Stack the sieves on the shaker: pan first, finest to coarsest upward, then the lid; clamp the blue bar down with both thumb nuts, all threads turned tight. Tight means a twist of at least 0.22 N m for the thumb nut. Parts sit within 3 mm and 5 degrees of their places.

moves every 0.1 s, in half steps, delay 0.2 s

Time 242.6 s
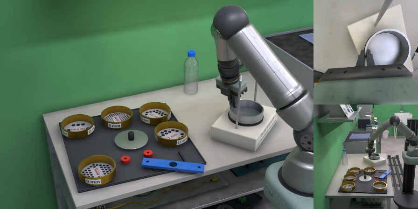C531 R564743641519597518568500427018e543627562

R503492500
R503476500
R497462500
R487456500
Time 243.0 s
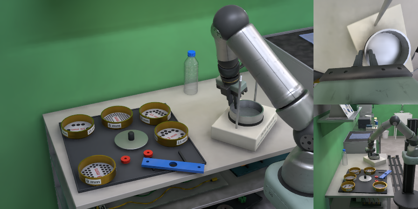C531 R565742641519597518568500427018e543627563

R463462500500498500500
R429478500501492498500
R405492500501484498500
R395498499503474497500
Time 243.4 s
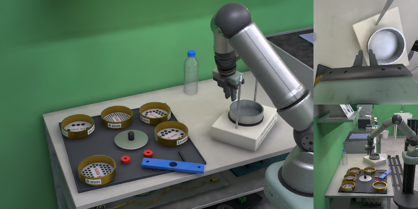C531 R559733641519597518569500428018e543624558

R395498499503468497500
R392498500504466498500
R391500501504464498500
R391502501504464498500
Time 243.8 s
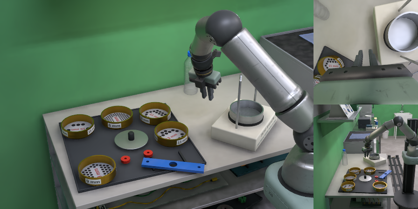C531 R536733641516596524583500444018e537627552

R392502500504464498500
R394500501506464500500
R392502500506464500500
R392504500506466500500
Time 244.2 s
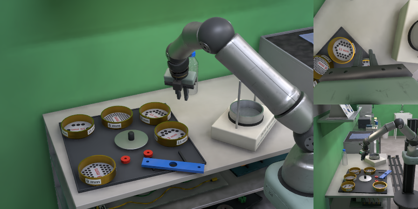C531 R512733641511595530595499468018e531631549

R392504500504466501500
R392504500504464501500
R392504500504464501500
R391508498504464501500
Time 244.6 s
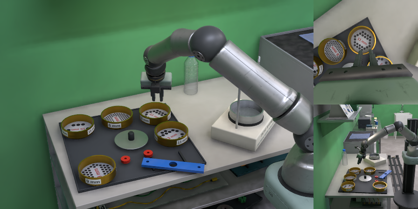C531 R488733641502593535600500494018e527637549

R392508500504464501500
R392508500506464502500
R391510498506466502500
R391514498506466502500
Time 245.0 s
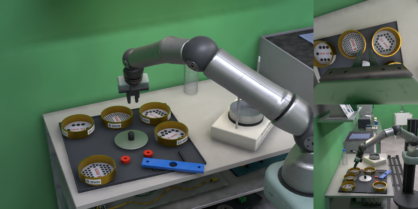C531 R464735641492592538598500522018e522646553

R402522497503470503500
R422534499503480503500
R448538500502488501500
R474536499
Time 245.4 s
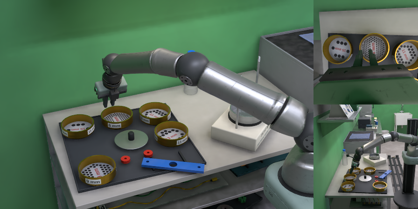C531 R442739640482591537590500544018e518660558

R495522503
R499510502
hold
hold
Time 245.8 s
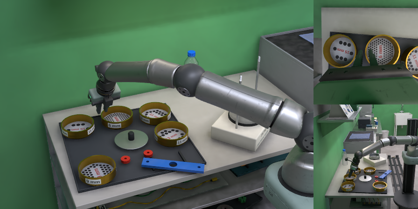C531 R437745640480591537588500547018e516671562

hold
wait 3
R501514498
R501530498
R498538499
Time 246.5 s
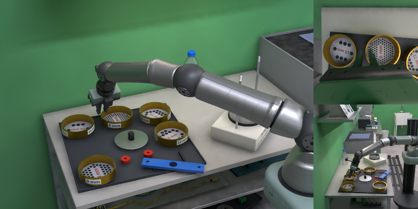C531 R437746640480591537588500547018e516672562

R497536500
R500530500
R500524500
R500514500
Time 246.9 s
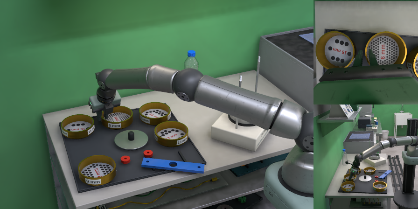C531 R436754640480591537588500547018e515676562

R500508500
hold
R500500500500500500482
hold
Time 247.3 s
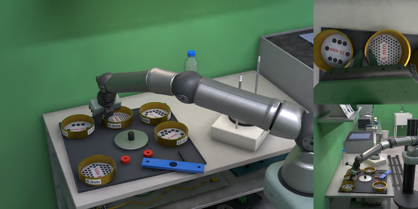C531 R437756640480591537588500547018e515678563

hold
hold
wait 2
R498484499
R501464498
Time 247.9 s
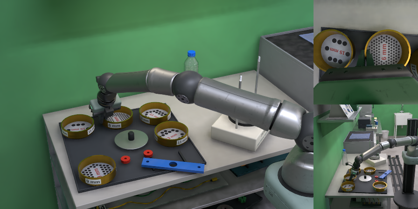C531 R437756640480591537588500547005e515678563

R517436502502502501500
R540420503501506498500
R566422504501518498500
R587440506501528498500
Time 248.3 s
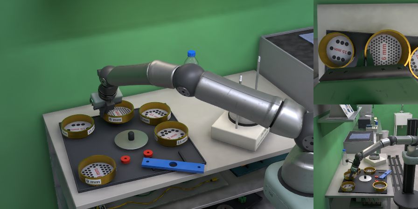C531 R439747640480590537589501546005e516671561

R598454508501532498500e514426459
R602464511500536497500
R602470511500538497500
R603470509501536498500
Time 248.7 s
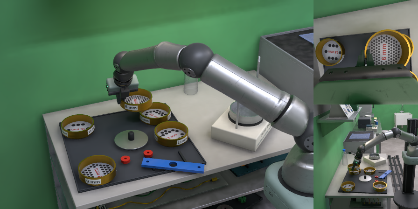C531 R458735641488590541596501526005e519651554

R604470508501536498500
R604472508498536499500
R603476509498536499500
R604478508500538497500
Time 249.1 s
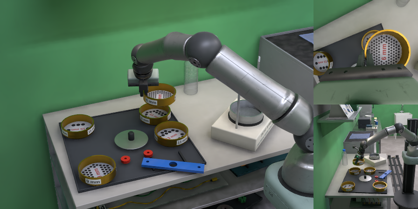C531 R480728643500591542600501499005e523641548

R604484505500538497500
R605488506501536498500
R607496508501536498500
R604500505500536497500
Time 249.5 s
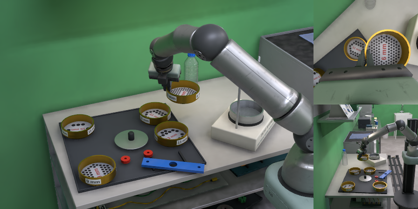C531 R503725645512591540596501471005e527634545

R605504503498536499500
R607506502498536499500
R606508499500536497500
R603508497500536497500
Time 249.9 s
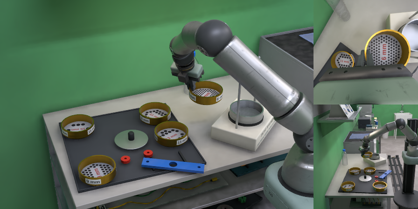C531 R527725646522591536584501446005e530631545

R603506494498536499500
R604506492498534499500
R593506490500524500500
R579504488500516500500
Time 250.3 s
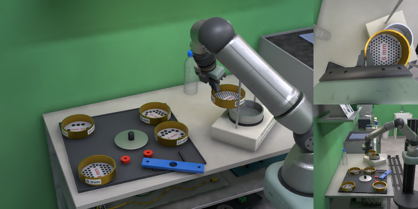C531 R550727645531591528566500425005e531631548

R556502490
R532502493
R514500496
hold
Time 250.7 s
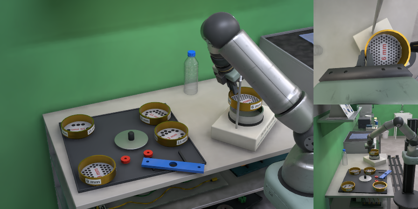C531 R565728643533591525558501419005e535628551

hold
R498498499498502499500
hold
hold
hold
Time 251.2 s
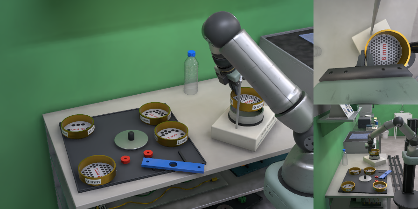C531 R566728643534591525558501419005e535628552

R501508498498498499500
R501518498
R501522498498500499500
R501520498
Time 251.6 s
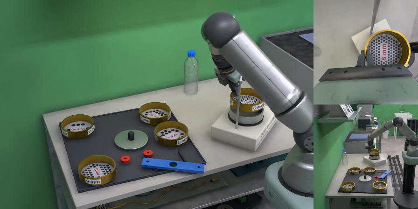C531 R566730643534591525558500419005e535628552

R501518498
R500514500
R498508499498500499500
R500504500
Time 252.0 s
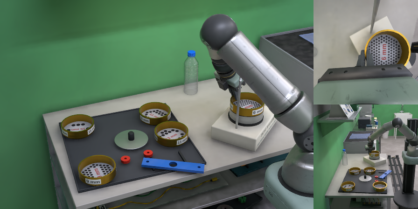C531 R566734643534591524558500419005e534630554

hold
R501504498
hold
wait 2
R501506498500500500514
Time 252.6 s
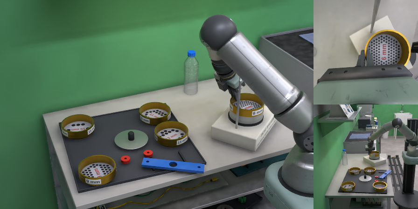C531 R566735643534591524558500419005e534631554

hold
hold
hold
R500490500
R502474501
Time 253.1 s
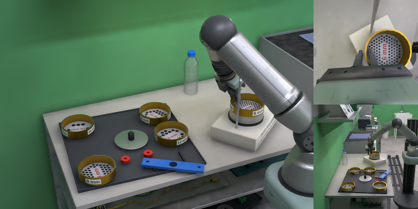C531 R566736642534591524558500419019e534631554

R498462499
R490456497
R468462485
R438478471
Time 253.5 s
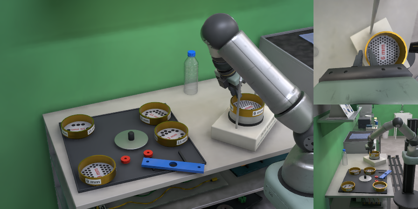C531 R566731642534591524558500419019e535629552

R415490458499500502500
R406498453496500505500
R404504455495500506500
R404506455495500506500
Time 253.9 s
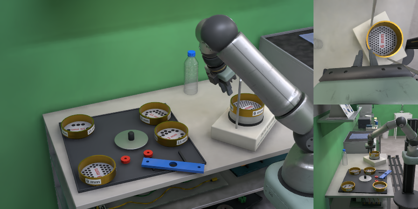C531 R554725636534591524558500419019e532628543

R403506453495500506500
R404506452495500506500
R403508453496500507500
R403508453496500507500
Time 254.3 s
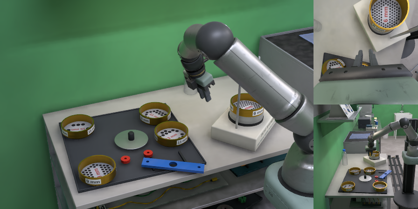C531 R533726626530593521558499419019e528629535

R404508452495500506500
R406508453495500506500e480522477
R404508452495500509500e479524479
R403510453495500509500e482522484
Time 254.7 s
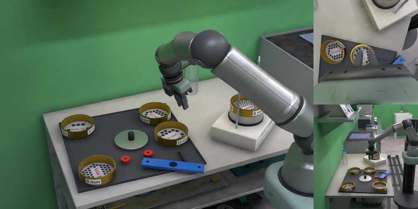C531 R511728616525595518558500419019e525632529

R404510455495500506500
R404510455495500506500
R403512453496500507500
R404512455496500507500
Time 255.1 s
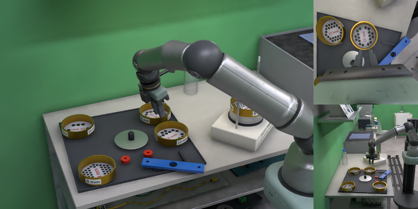C531 R490729605520597514558500419019e520638525

R404512452493500508500
R404512452495500509500
R404514455496500507500
R404514455496500507500
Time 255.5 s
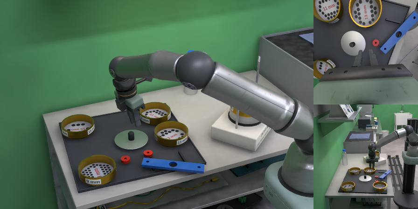C531 R469732595515598510558499419019e516645524

R404516455495500506500
R403518453495500506500
R415528458496500507500
R431536467498500506500
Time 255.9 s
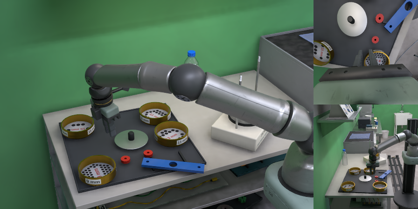C531 R448735585511599507558500419019e511656526

R451538477
R475536492
R494524498
hold
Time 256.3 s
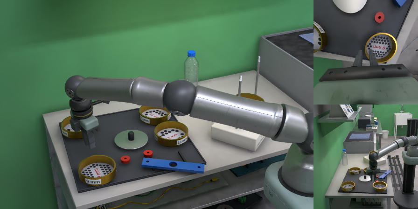C531 R432742577508600505558500419019e507670532

hold
hold
hold
hold
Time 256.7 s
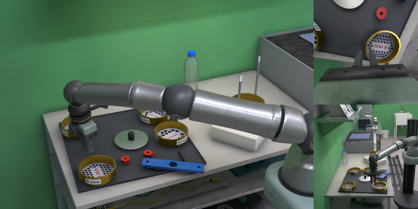C531 R431745577507600505558500419019e506672532

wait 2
R498516499
R496532499
R496538499
R497536500499500502500
R498530499
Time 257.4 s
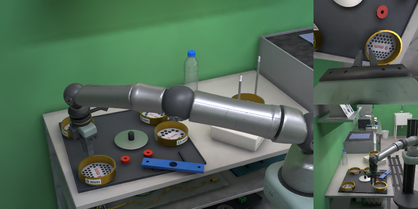C531 R431749576507600505558500419019e506674533

R498524499
R498514499
R500508500
hold
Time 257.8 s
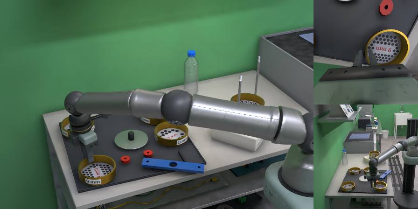C531 R431755576507600505558500419019e505678533

hold
R500500500500500500481
hold
hold
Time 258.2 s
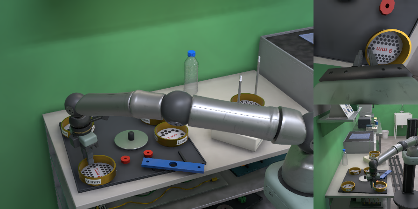C531 R431756576507600505558500419019e505678533

hold
hold
hold
R498484499
R502468501
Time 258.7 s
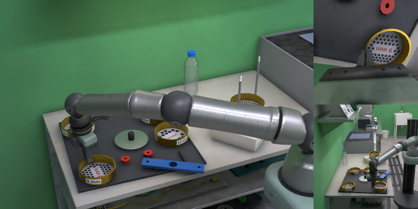C531 R431756576507600505558500419004e505678533

R522456514
R548456530e508440475
R567460545e514432478
R578466551
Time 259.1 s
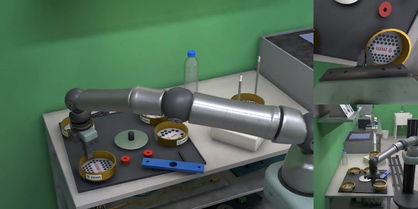C531 R432751578506600505558500419004e506673532

R584470556
R586472556
R585472557
R585472557
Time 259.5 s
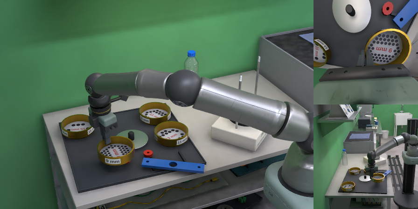C531 R449744589506600505558501419004e510658529

R584472556
R585472555
R586474556
R586474556
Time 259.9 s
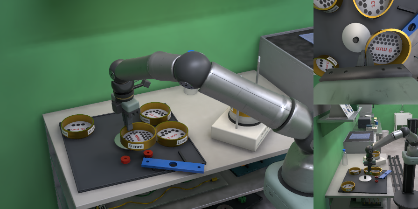C531 R467738601506600505558501419004e516646532

R585474555
R585476555e525474527
R585476555e523478528
R586476553
